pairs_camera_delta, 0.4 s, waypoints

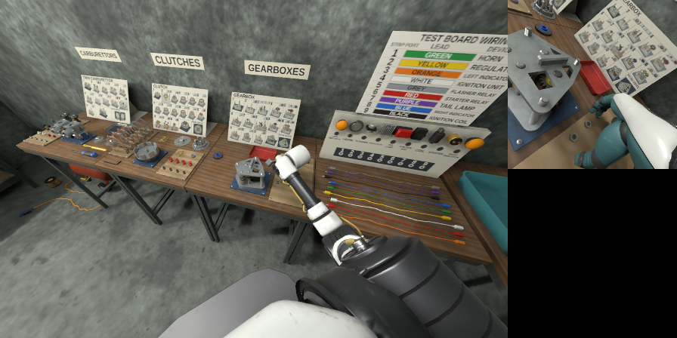R 126 19 823, 0 69 72, -19 -71 68, 75, tips 15 3 125, 24 91 126, 6 95 125, -10 40 66, -21 40 59. Base. Head -29 46. Camera 688, 0 -69 -72

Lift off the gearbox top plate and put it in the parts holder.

position x=-9 y=-56 z=-56 rotation rx=+0.1 ry=-7.1 rz=-7.4 grip=-32 thumb thumb_x=+0 thumb_y=+18 thumb_z=+0 index index_x=+0 index_y=-17 index_z=+0 middle middle_x=+0 middle_y=-19 middle_z=+0 ring ring_x=+0 ring_y=+0 ring_z=+0 little little_x=+0 little_y=+0 little_z=+0 | base forward=+0 left=+0 turn_left=+0.0
